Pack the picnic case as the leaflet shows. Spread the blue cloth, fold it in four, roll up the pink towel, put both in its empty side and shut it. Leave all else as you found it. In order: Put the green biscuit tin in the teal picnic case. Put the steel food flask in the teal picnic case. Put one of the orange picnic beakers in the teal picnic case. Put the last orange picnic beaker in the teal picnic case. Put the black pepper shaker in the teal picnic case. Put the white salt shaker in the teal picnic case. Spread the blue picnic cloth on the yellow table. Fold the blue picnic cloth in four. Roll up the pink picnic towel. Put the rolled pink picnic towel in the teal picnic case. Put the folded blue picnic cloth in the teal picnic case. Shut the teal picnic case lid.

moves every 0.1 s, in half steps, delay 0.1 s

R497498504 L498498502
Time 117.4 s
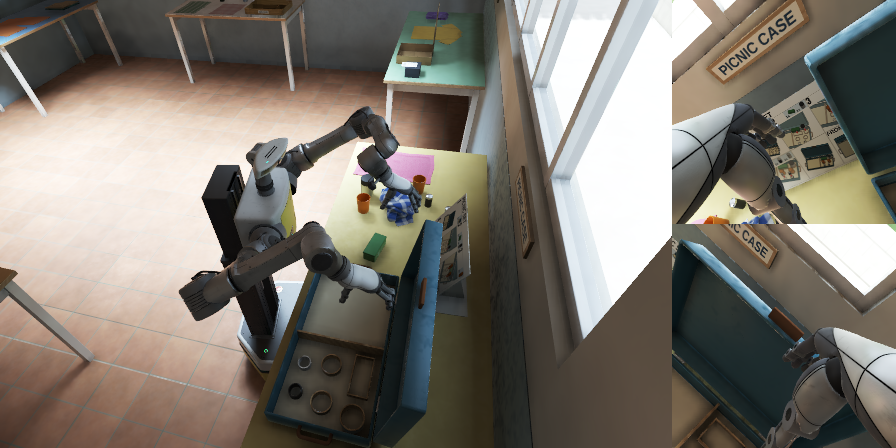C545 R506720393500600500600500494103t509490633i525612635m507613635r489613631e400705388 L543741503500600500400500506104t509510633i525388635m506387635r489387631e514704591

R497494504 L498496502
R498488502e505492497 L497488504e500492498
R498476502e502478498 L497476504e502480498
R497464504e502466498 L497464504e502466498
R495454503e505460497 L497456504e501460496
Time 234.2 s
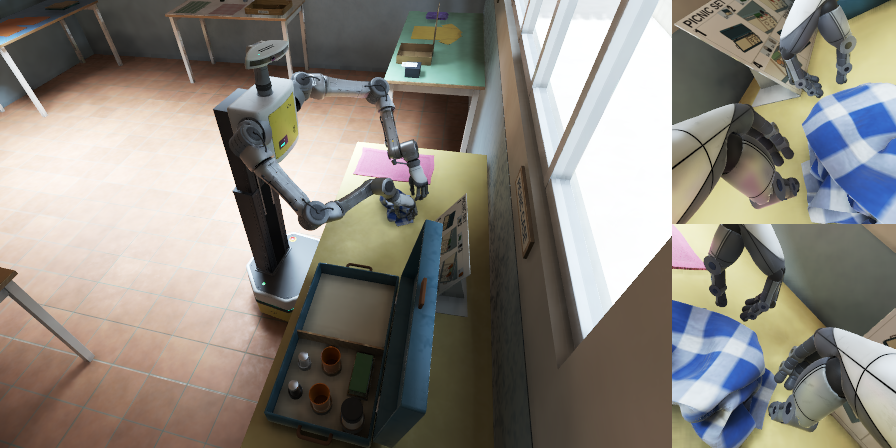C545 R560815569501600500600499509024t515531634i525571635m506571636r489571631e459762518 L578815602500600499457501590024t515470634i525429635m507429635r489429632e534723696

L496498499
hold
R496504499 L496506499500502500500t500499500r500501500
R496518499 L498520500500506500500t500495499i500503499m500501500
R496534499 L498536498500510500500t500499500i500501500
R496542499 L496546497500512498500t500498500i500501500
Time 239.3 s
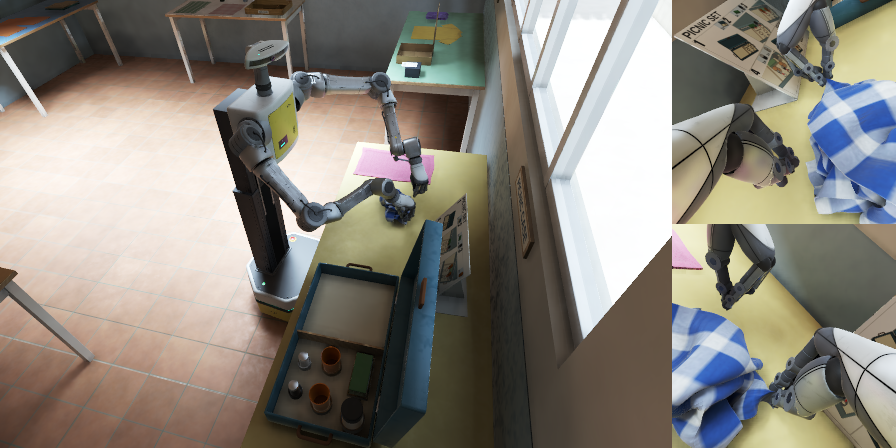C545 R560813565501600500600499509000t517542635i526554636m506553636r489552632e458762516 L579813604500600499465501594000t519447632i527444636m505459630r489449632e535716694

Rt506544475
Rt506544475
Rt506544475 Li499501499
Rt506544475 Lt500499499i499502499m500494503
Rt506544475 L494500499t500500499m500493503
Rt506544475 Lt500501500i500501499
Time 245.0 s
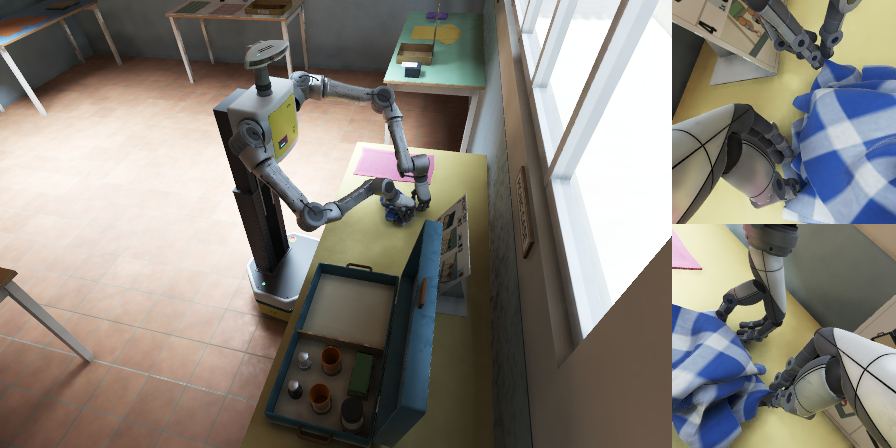C545 R560813565501600500600499509000t517542635i526554636m506553636r489552632e458761516 L578824595485593533461464585029t515470634i525425636m507425637r489428632e538717662

Rt506544475 L498504512473508490500i501493501m500503499
Rt506544475 L498504512471510488500i500496501m500504499
Rt506544475 L498504512469510488500i500498500
Rt506544475 L496504512471510488500i500501500
Rt506544475 L497504510475508490500i500502500
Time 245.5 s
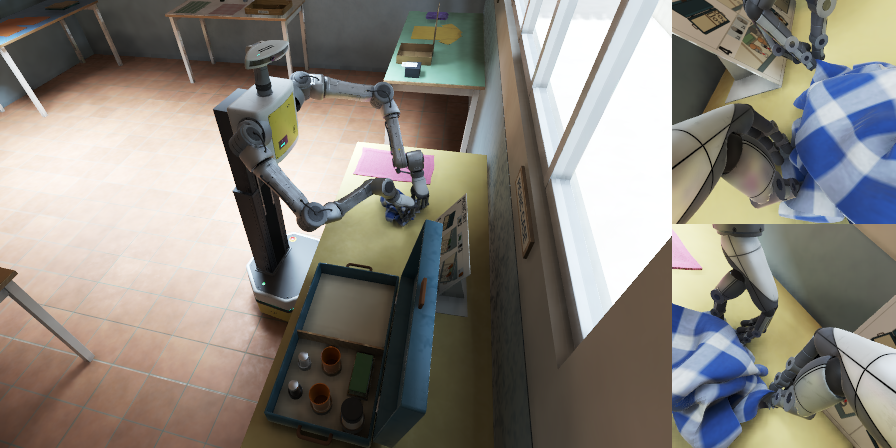C545 R560813565501600500600499509000t517542635i526554636m506553636r489552632e458761516 L579825597496599511466489593030t515470634i526420637m507428636r489428632e537719676

Rt506544475 L495504507479506491500i499504500
Rt506544475 L495508503487504494500i499506499
Rt506544475 L494512501i499506499
Rt506544475 L496512501i500506499
Rt506544475 Li500505499
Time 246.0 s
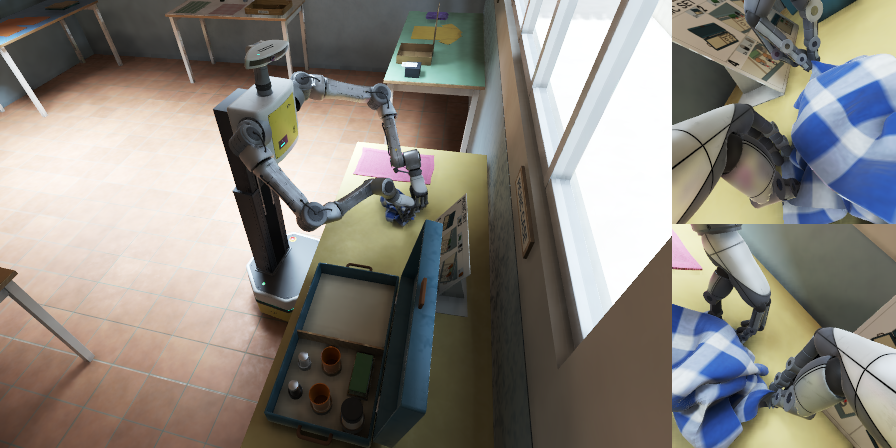C545 R560812565501600500600499509000t517542635i526554636m506553636r489552632e458761516 L579826597502600498470502595027t515470634i525425636m507429636r489428632e535726685

Rt506544475 Li500505499
Rt506544475 Li499505499
Rt506544475
Rt506544475
Rt506544475
Rt506544475 L496508501500500500500t500502500i500501500
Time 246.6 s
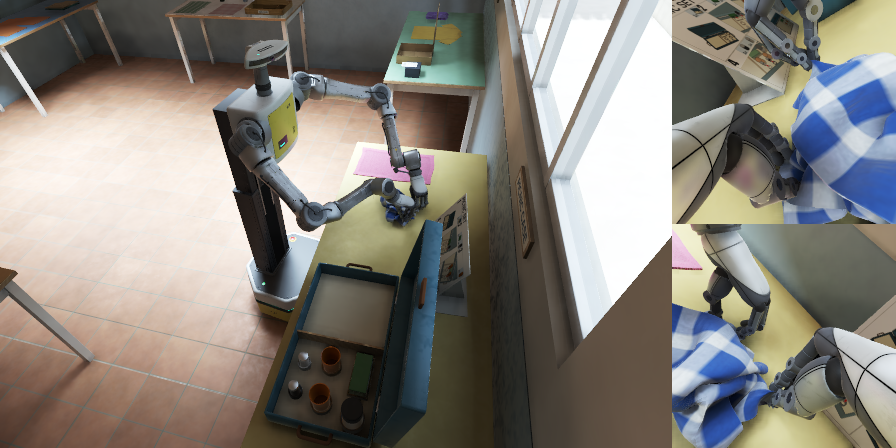C545 R560813565501600500600499509000t517542635i526554636m506553636r489552632e458761516 L579826598502600499469502595023t515469634i524431635m507429636r489428632e535726685

Rt506544475 L496498501
Rt506544475 L496486501i501500500m499500499
Rt506544475 L496482501i500499500m499500500
Rt506544475 L496484501
Rt506544475 L500492502t500499500i500498500
Rt506544475 L508498503502498500500
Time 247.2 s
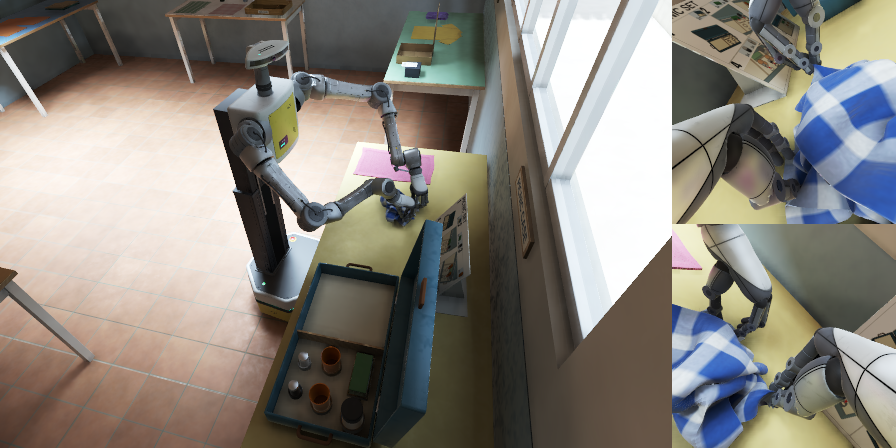C545 R560813565501600500600499510000t517542635i526554636m506553636r489552632e458761516 L579824598502600499469502595025t515471634i525430635m506429635r489428632e535724686

Rt506544475 L508506501
Rt506544475 L502512500
Rt506544475 L496514499
Rt506544475 L494514499
Rt506544475 L494508499
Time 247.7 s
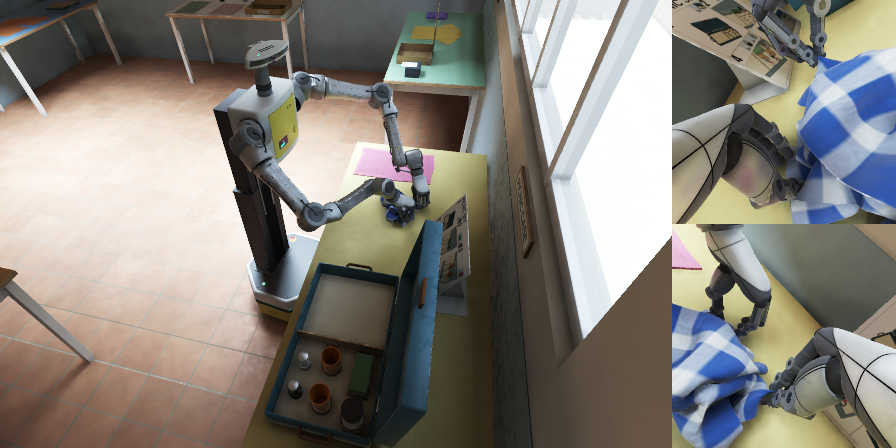C545 R560813565501600500600499509000t517542635i526554636m506553636r489552632e458761516 L581826598501600499469501595025t515470634i525429635m506429636r489428632e536724684

Rt506544475
Rt506544475 Li500500501
Rt506544475
Rt506544475 Lt500500501i500499501
Rt506544475
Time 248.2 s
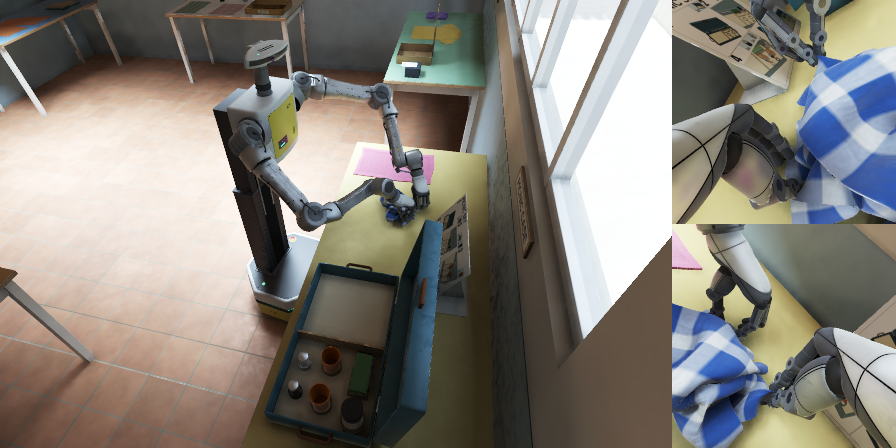C545 R560813565501600500600499509000t517542635i526554636m506553636r489552632e458761516 L581826598502600499469501595025t515471634i525430635m506429636r489428632e536724683

Rt506544475 L494506501502500500500
Rt506544475 L494506501i500498501
Rt506544475 L494504501502500500500
Rt506544475
Rt506544475 Lt500497500i501501500m501502500r500502500
Rt506544475 Lt501494500i501505500m501505500r500505500
Rt506544475 Lt501493500i500506500m500506500r500505500
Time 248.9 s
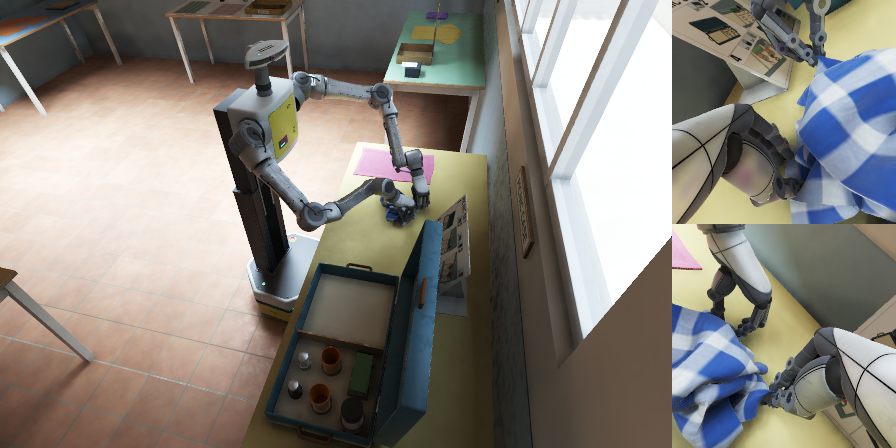C545 R560813565501600500600499509000t517542635i526554636m506553636r489552632e458761516 L581826598502600500469500595024t515470635i525430636m506429636r489428631e536724683

Rt506544475 Lt501493500i500507500m500506500r500506500
Rt506544475 L494506501t501494500i500507500m500506500r500506500
Rt506544475 Lt501494500i500507500m500506500r500506500
Rt506544475 Lt501494499i500507499m500506499r500506500
Rt506544475 Lt501494499i500507499m500506499r500506500
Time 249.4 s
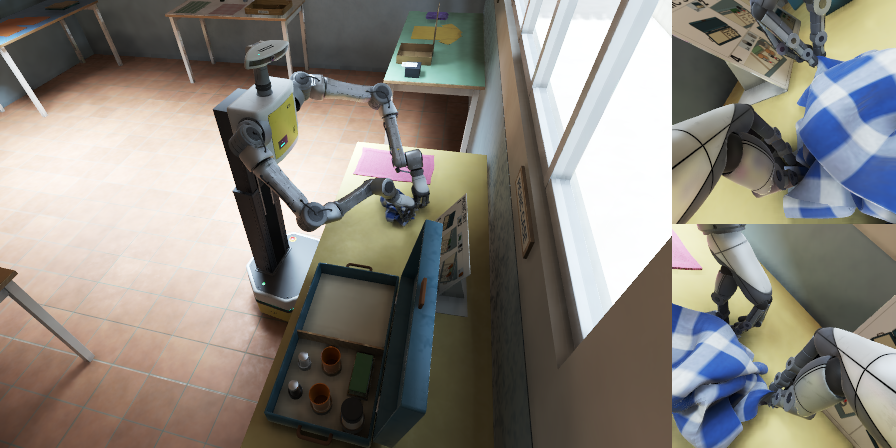C545 R560813565501600500600499509000t517542635i526554636m506553636r489552632e458761516 L581826598501600500469501595004t517460635i525440636m507439636r489438632e536724683

Rt506544475 Lt501494500i500506499m500506500r500506500
Rt506544475 Li499501500m500505500r500506500
Rt506544475 Lt501497499i499502499r500505500
Rt506544475 L496504501t502483494i497512496m499505497
Rt506544475 Lt504467485i495521492m499509495
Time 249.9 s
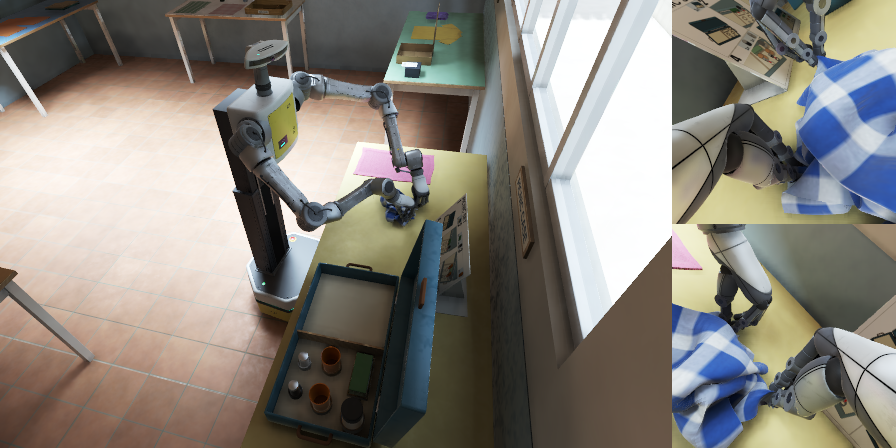C545 R560813565501600500600499509000t517542635i526554636m506553636r489552632e458761516 L581826598501600500469500595000t517457636i526443636m507445636r489447632e536724683

Rt506544475 Lt507454474i492528486m499512493
Rt506544475 L494504501t506456474
Rt506544475 Lt506457475
Rt506544475 Lt506459476
Rt506544475 Lt505463477
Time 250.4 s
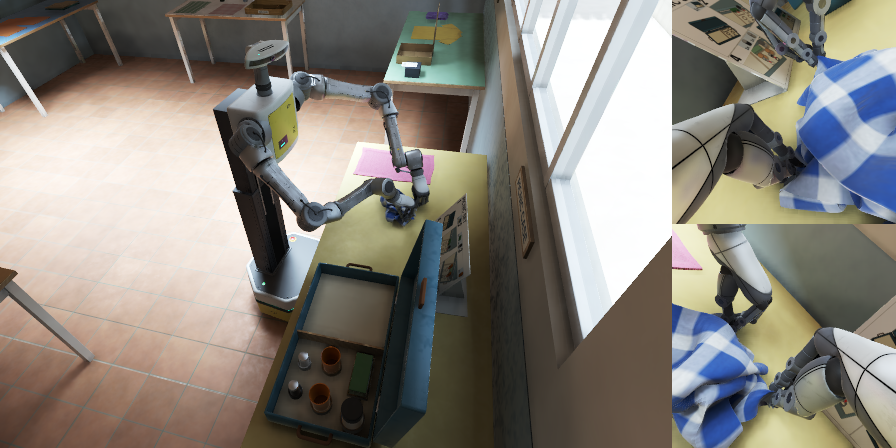C545 R560813565501600500600499509000t517542635i526554636m506553636r489552632e458761516 L581826598501600500469500595000t518450634i528442637m505454631r489449632e536724683

Rt506544475 Lt505463477m500502499
Rt506544475 L496498499t505464477
Rt506544475 L498490502t505464477
Rt506544475 L499482506t505464477
Rt506544475 L500458512t505464477
Rt506544475 L500436514t505464477
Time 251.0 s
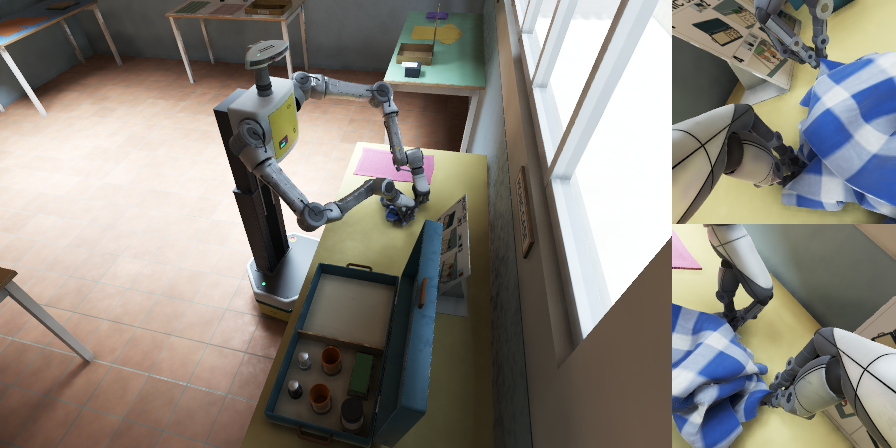C545 R560813565501600500600499509000t517542635i526554636m506553636r489552632e458761516 L582824599501600500469500595000t519448633i528441637m505457630r489449632e536722684

Rt506544475 L502436512t505464477
Rt506544475 L499454508t505464477
Rt506544475 L497474504t505464477
Rt506544475 Lt505464477
Rt506544475 Lt505464477
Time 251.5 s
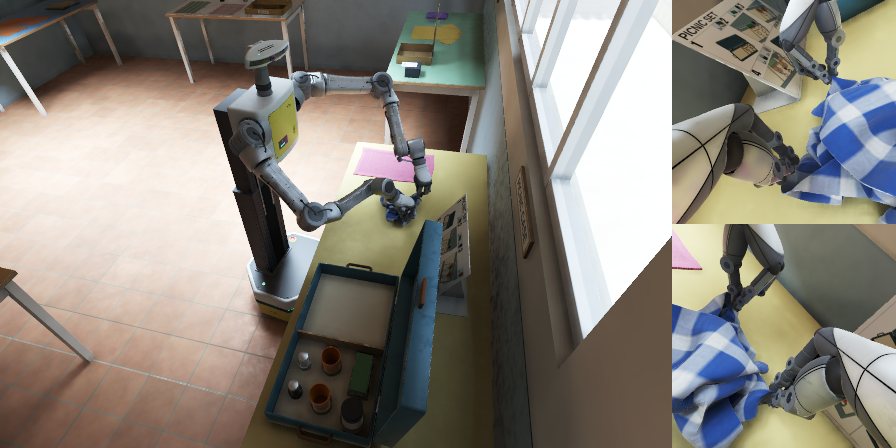C545 R560813565501600500600499509000t517542635i526554636m506553636r489552632e458761516 L583812601502600500469500595000t519448633i528441637m505457630r489449632e537713688

Rt506544475 Lt505464477
Rt506544475 Lt505464477
Rt506544475 Lt505464477
Rt506544475 L494498499t505464477
Rt506544475 Lt505464477
Rt506544475 L494498499t505464477
Rt506544475 Lt505464477
Rt506544475 Lt505464477
Rt506544475 Lt505464477
R496494499t506544475 L494492499t505464477
R496482499t506544475 L494482499t505464477
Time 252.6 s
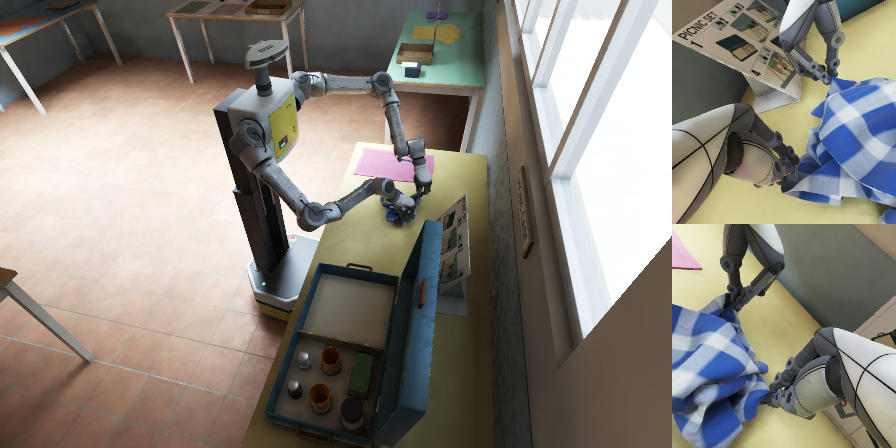C545 R560813565501600500600499509000t517542635i526554636m506553636r489552632e458761516 L583812601501600500469500595000t519448633i528441637m505457630r489449632e537713688

R498462498t506544475 L494462499500498500500t505464477
R498438498t506544475 L494438501t505464477e501458510
R497416494501500496500t506544475 L495416507498494500500t505464477e499452524
R498400484501502494500t506544475 L496400514494488497500t505464477e492458545
R498392471499504490500t506544475 L495396523491480495500t505464477e483472566
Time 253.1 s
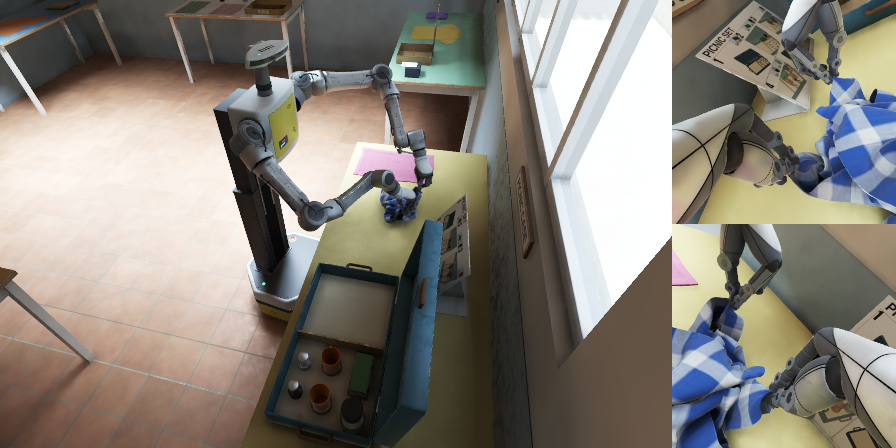C545 R560801564502600500600498509000t517542635i526554636m506553636r489552632e459757512 L583801602502600500467501594000t519448633i528441637m505457630r489449632e537705693

R499392464500506488500t506544475 L496396530487472492500t505464477e473484575
R500402460500506484500t506544475 L495404536487468492500t505464477e473500575
R502406456500506484500t506544475 L497406538485466492500t505464477e470506572
R501408452500506484500t506544475 L497408538485466490500t505464477e471504565
R501404452501506482500t506544475 L499408536483468490500t505464477e472498557
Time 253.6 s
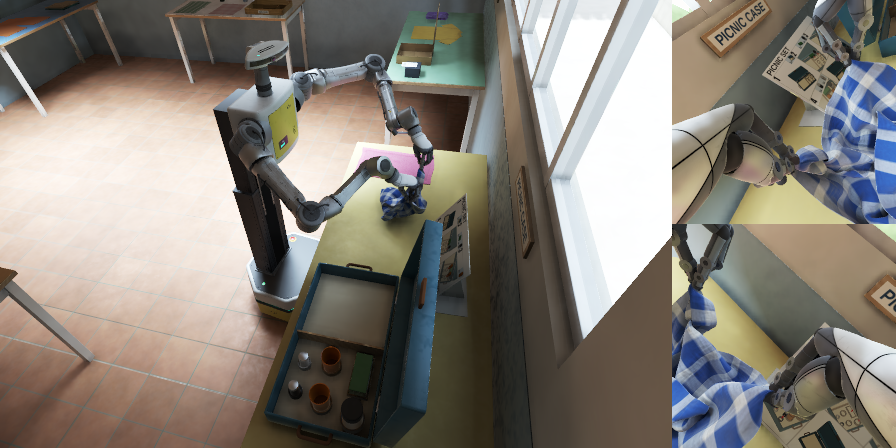C545 R561773554515599500599485504000t517542635i526554636m506553636r489552632e458749503 L583772610511599490443515581000t519447633i528441637m505457630r489449632e530702713

R501402452501506480500t506544475 L499404534484468488500t505464477e473494549
R503400452501506478500t506544475 L502402531484470486500t505465478e476486539
R503398452501504478500t506544475 L506400527484474486500t505465478e479486531
R505398450501502478500t506544475 L511400524484478486500t505465478e483482524
R505398450499502476500t506544475 L513400520484480484500t504466478
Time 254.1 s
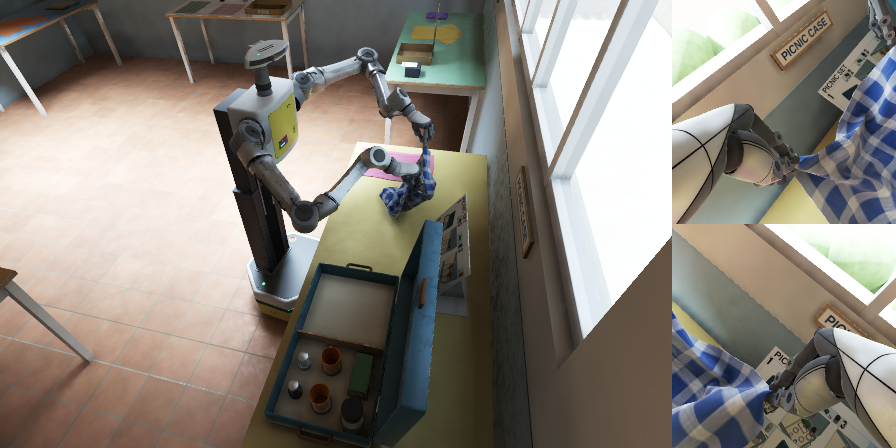C545 R563747541533594500594467500000t517542635i526554636m506553636r489552632e455741495 L585747618526594480427533560000t519446632i529440637m505457629r489449632e522699726

R507398452500500474500t506544475 L514398516484484482500t504466478
R506398454500500474500t506544475 L514400512485486480500t504466479
R507398452500498474500t506544475 L519398511485488478500t504467479
R506404454500498474500t506544475 L519404507485490478500t504469480
R506412458499498476500t506544475e492476483 L519412507487492480500t504469480e500490500
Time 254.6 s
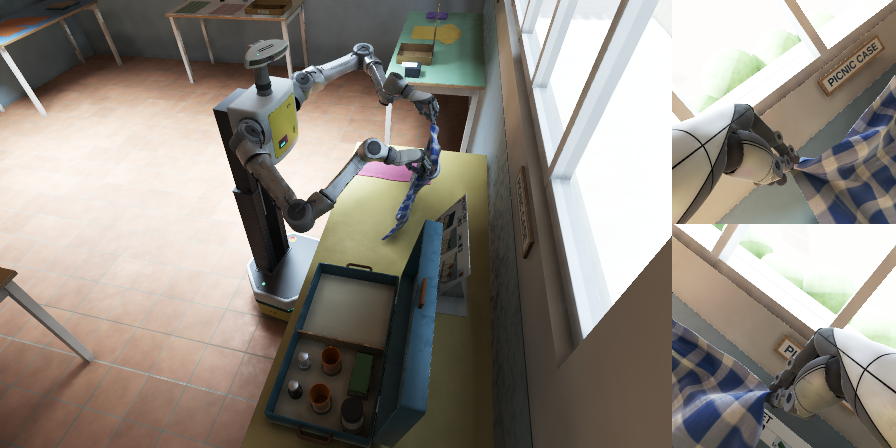C545 R567723531551586500586449500000t517542635i526554636m506553636r489552632e452733489 L590723622543586473427551546000t520443631i529439638m505458629r489449632e518695731

R503428466501500480500t506544475 L516428504490494484500t504469480e500488500
R501446476500500486500t506544475 L510446503492496487500t504469480
R500468486499500492500t506544475 L504466501t504469480
R499484494t506544475 Lt504469480
R498494498500500498500t506544475 L498496500498500498500t504469480
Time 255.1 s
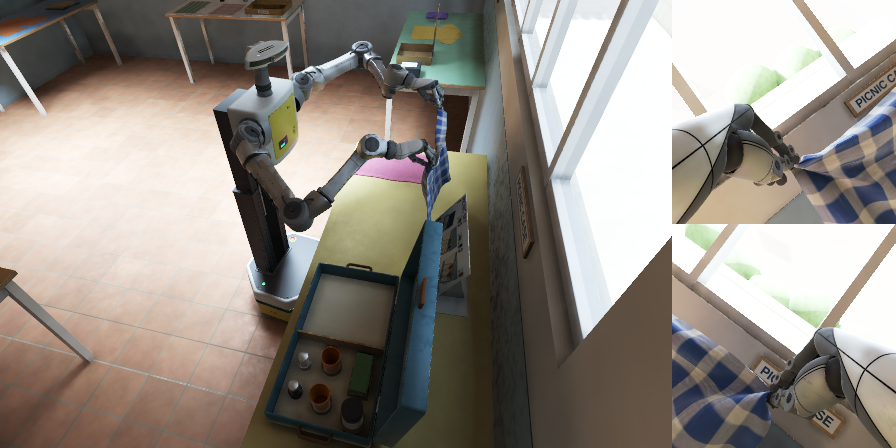C545 R569706523564577500577436501000t517542635i526554636m506553636r489552632e450729486 L594706623555577469433563538000t520443631i529439638m505458629r489449632e517692732

Rt506544475 Lt504469480
R496500499500500498500t506544475 L496498499t504469480
Rt506544475 Lt504469480
Rt506544475 Lt504469480
Rt506544475 Lt504469480
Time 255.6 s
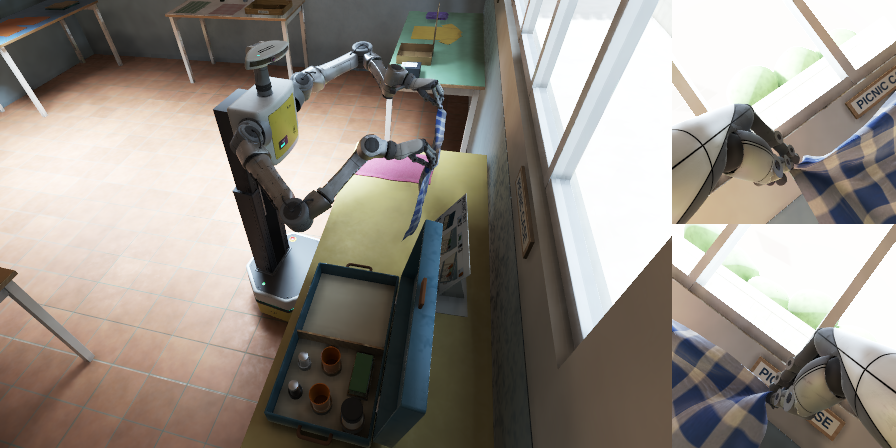C545 R569706523564577500577436501000t517542635i526554636m506553636r489552632e450729485 L594706623556577468433564537000t520443631i529439638m505458629r489449632e517693732

Rt506544475 Lt504469480
R496498501t506544475 L498498500t504469480
Rt506544475 Lt504469480
R496498501t506544475 L498498500t504469480
Rt506544475 Lt504469480
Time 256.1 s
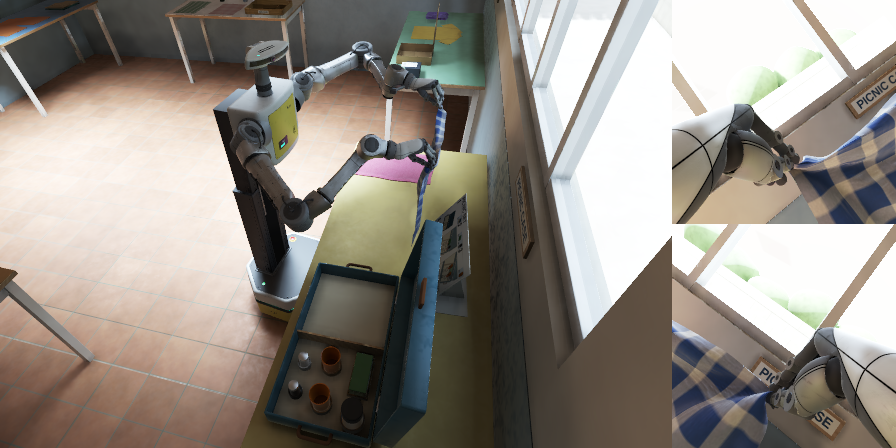C545 R569706523564577500577436501000t517542635i526554636m506553636r489552632e450729486 L595706623556577468433564537000t520443631i529439638m505458629r489449632e517693732

Rt506544475 Lt504469480
Rt506544475 Lt504469480
Rt506544475 Lt504469480
Rt506544475 Lt504469480
Rt506544475 Lt504469480
